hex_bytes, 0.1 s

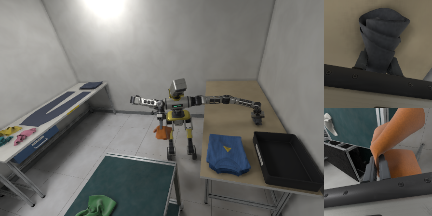R -117 847 1009, -8 79 -61, 11 61 78, 8. L 857 1090 1235, 20 98 -5, 92 -21 -34, 35. Base. Camera 1913, -7 54 84, 99 13 0

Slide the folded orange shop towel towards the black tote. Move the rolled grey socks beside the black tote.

800800800800800800F2A800800800800800800AF1800800800
